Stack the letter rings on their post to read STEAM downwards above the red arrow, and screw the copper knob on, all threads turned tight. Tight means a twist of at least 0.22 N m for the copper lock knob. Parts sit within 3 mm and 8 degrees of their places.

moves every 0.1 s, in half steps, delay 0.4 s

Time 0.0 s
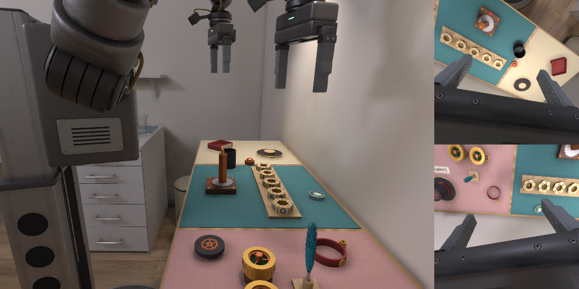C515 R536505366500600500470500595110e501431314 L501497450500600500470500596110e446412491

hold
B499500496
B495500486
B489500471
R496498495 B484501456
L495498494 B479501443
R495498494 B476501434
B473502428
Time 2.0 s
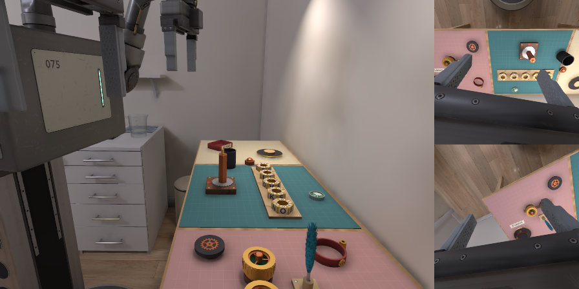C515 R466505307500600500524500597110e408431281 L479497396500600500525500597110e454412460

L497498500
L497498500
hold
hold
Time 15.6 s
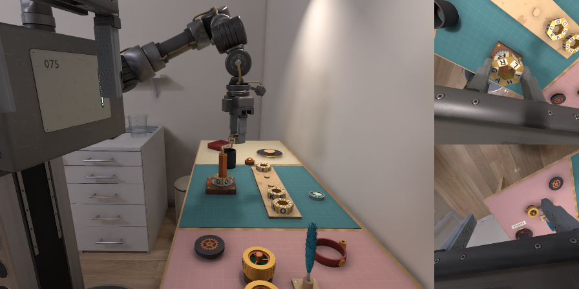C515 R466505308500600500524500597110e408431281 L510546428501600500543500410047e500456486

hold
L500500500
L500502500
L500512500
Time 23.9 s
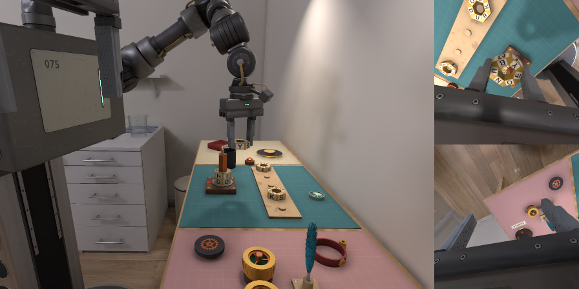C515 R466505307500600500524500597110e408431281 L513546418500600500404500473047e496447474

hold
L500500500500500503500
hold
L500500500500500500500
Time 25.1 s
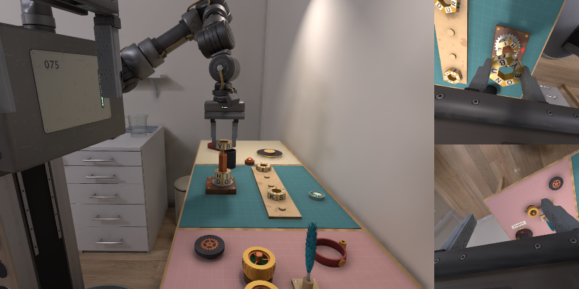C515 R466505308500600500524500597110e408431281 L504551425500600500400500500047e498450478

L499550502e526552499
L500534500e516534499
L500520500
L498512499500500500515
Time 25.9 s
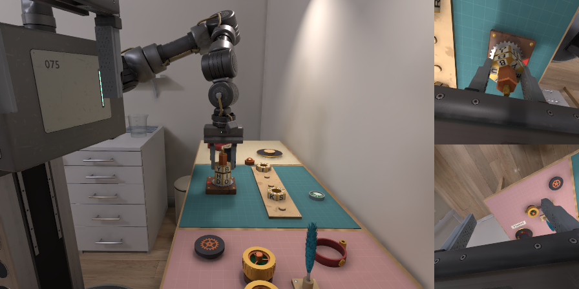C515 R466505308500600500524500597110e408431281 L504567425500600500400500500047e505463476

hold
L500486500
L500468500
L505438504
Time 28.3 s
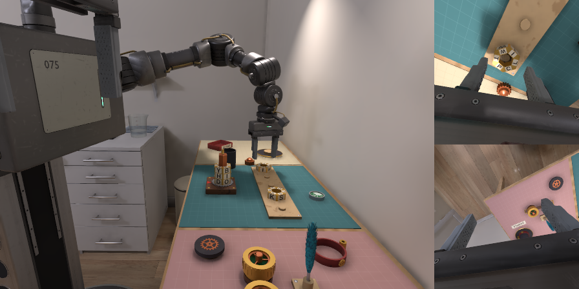C515 R466505308500600500524500597110e408431281 L541570459500600500404500473062e503476501

L503542500500502500500
L500534500
L500520500
L500510500
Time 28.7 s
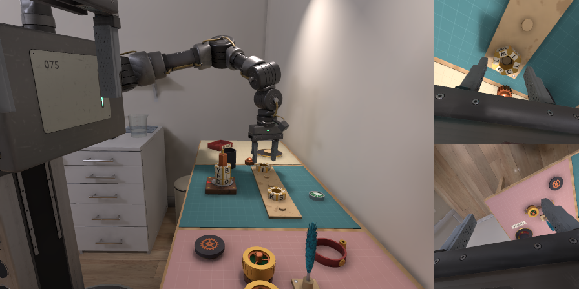C515 R466505308500600500524500597110e408431281 L542575460500600500404500473062e504479500

hold
hold
L498498499500500500474
hold
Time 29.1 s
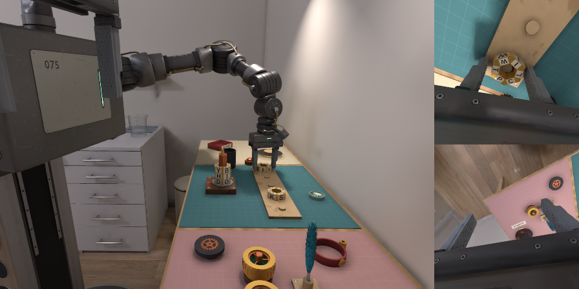C515 R466505308500600500524500597110e408431281 L542580460500600500403500474062e505482500

L499500502
hold
hold
hold
hold
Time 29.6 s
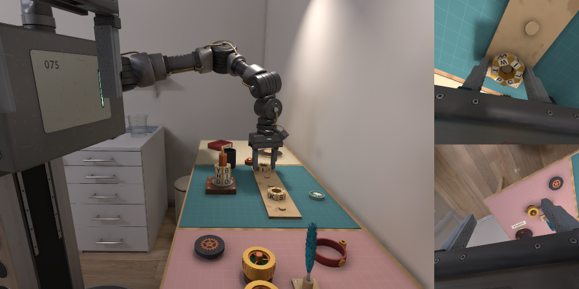C515 R466505308500600500524500597110e408431281 L542580459500600500403500474048e505482500

hold
L500488500
L500474500
L498452499500494500500
L497440498500482500500
L495434494500458500500
L491434491500434500500
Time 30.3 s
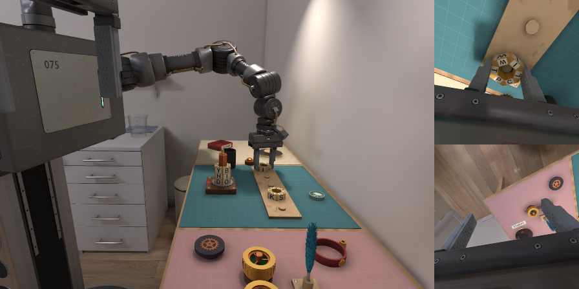C515 R466505308500600500524500597110e408431281 L542579460500600500403500474047e505481500

L487438488500418500500
L480442483500410500500e490460497
L474446478500408500500e489454492
L468448472500408500500e487450488
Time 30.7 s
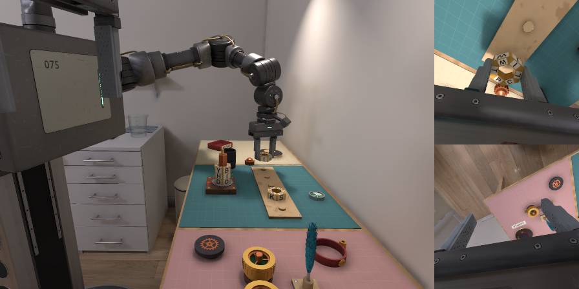C515 R466505308500600500524500597110e408431281 L541566459500600500411500455047e503475502

L462458467499408502500e490464490
L460464463499406502500e489464487
L457474461500406500500e493472483
L452480460502406501500e499484482
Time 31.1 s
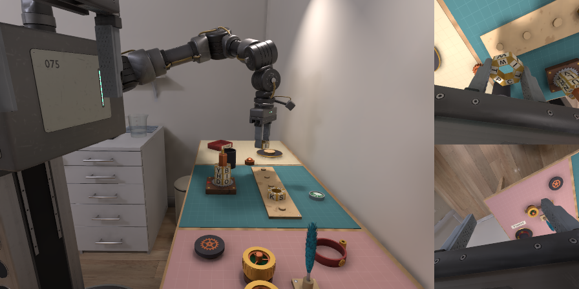C515 R466505308500600500524500597110e408431281 L537555455500600500455500411047e500466501

L452486458500408500500e498482479
L452492458499408502500e498480476
L452496458499406502500e502488474
L450498456499406502500e506498478
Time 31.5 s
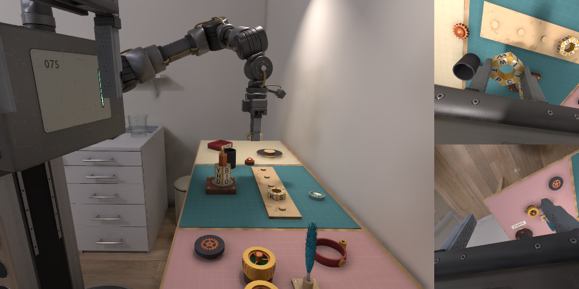C515 R466505308500600500524500597110e408431281 L528548447501600500520500402047e499461498

L450500456500406500500
L451500459500408500500
L452502458500422500500e501486461
L453504459499440502500e497478460
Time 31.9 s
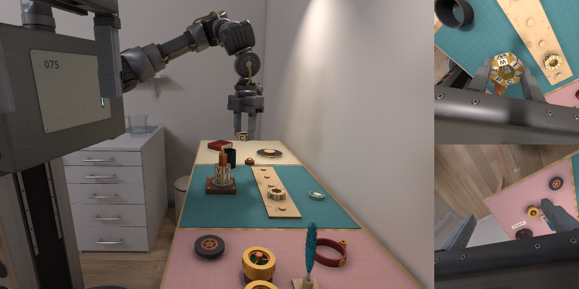C515 R466505308500600500524500597110e408431281 L519546438500600500576500435047e499458493

L464512469499464502500
L477518481499484502500
L490514493
hold
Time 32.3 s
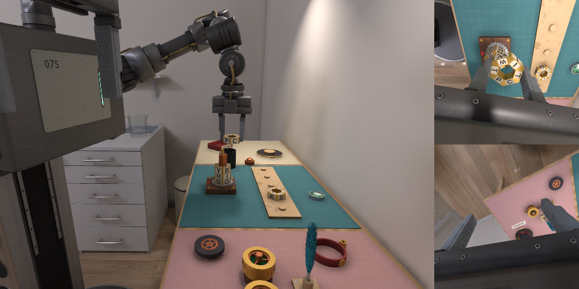C515 R466505308500600500524500597110e408431281 L509547429501600500599499489047e500456485

hold
L498498499
L498500499
L499510502
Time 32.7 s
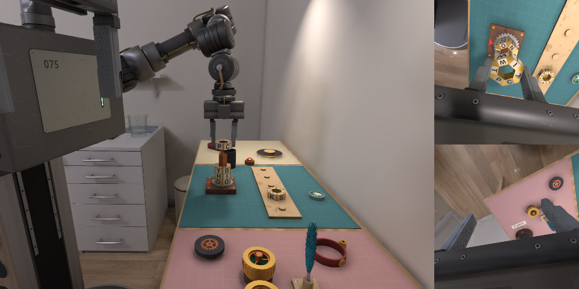C515 R466505308500600500524500597110e408431281 L505549425500600500600500500047e501457483

L498522503
L498530503
L499532502
L498536499
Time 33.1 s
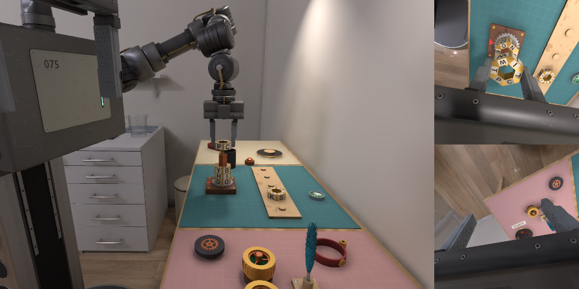C515 R466505307500600500524500597110e408431281 L504549425500600500600500500047e501458483

L498540499
L498534499
L498524499
L498516499
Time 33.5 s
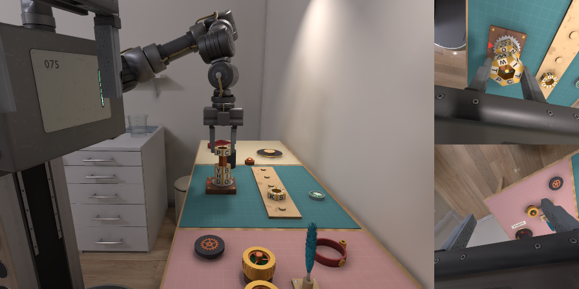C515 R466505308500600500524500597110e408431281 L504556426500600500600500500047e504462482

L498510499500500500515
L500506500
hold
L500500500
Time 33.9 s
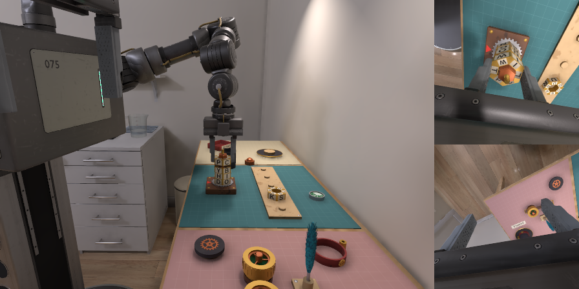C515 R466505308500600500524500597110e408431281 L504562426500600500600500500047e505467481

hold
hold
hold
L500486500e494482498
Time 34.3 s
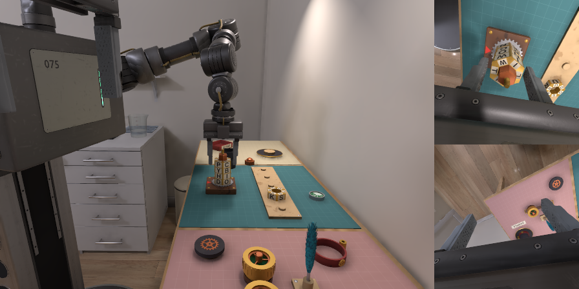C515 R466505307500600500524500597110e408431281 L504563426500600500600500500062e506467481

L503468500500498500500
L512442494500492500500
L531426485500484500500
L561438470500468500500
L587466459500450500500
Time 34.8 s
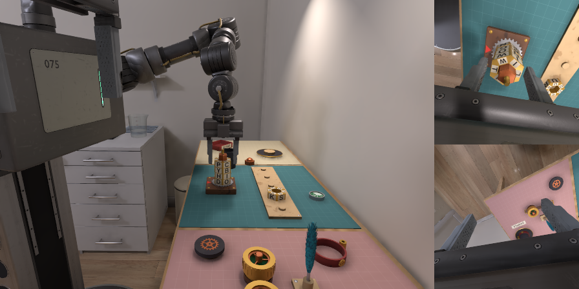C515 R466505308500600500524500597110e408431281 L504560426500600500600500500062e505464481

L602492451500440500500
L606508449500436500500e511522427
L599532453500434500500
L589554459501436498500
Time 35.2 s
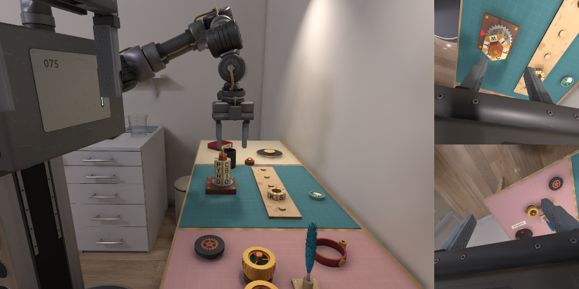C515 R466505308500600500524500597110e408431281 L515548421500600500598500522062e503459478

L567578469501446498500
L545588479501460498500
L524576490500478497500
L510552497500492497500
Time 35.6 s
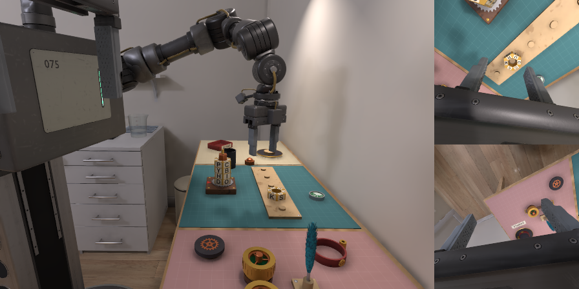C515 R466505307500600500524500597110e408431281 L536554411499600500578501563062e506467462

L502524501
L497508500
hold
hold
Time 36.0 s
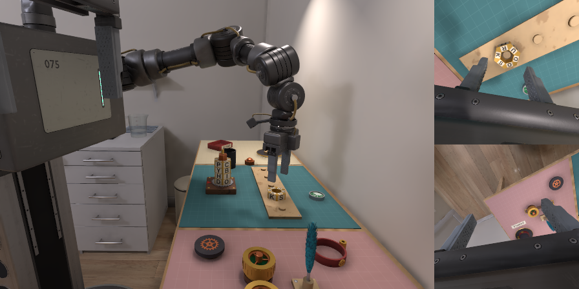C515 R466505307500600500524500597110e408431281 L542568408500600500564500577062e509479456

L500516503
L499532504
L498544503e504522498
L499544502
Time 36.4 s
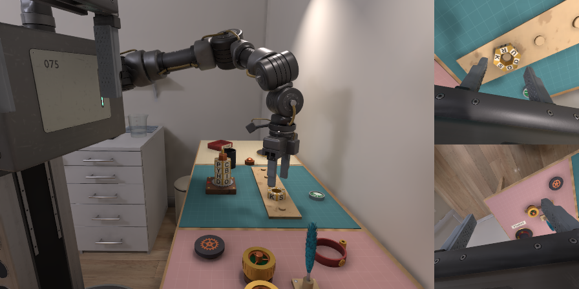C515 R466505307500600500524500597110e408431281 L542570408500600500565500576062e509479456

L500534500
L500522500
hold
L499502502
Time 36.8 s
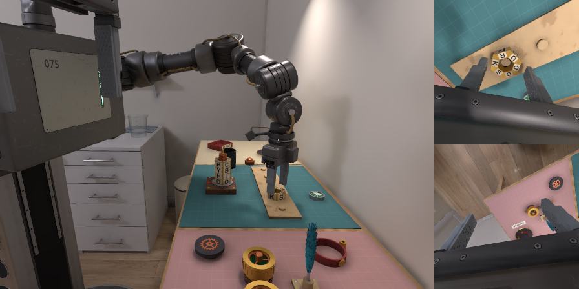C515 R466505308500600500524500597110e408431281 L542577409500600500565500576062e510484456

hold
L500500500500500500474
hold
hold
